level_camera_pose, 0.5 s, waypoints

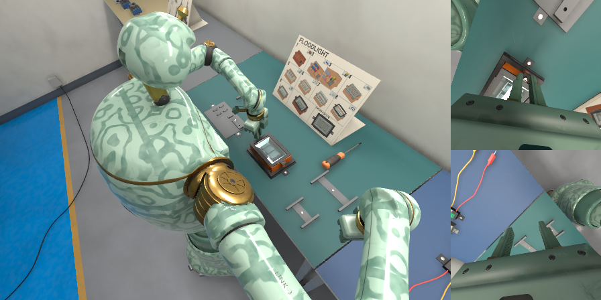R 225 665 153, 0 100 1, -100 0 2, 52. L 3 785 623, 0 100 1, 58 -1 81, 14. Base. Camera 855, -14 81 57, 98 18 0
R556666288500600501400500502052 L501696406500600501558499581014 B500500500

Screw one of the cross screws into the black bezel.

L501696406501600501446500584014 B500500501
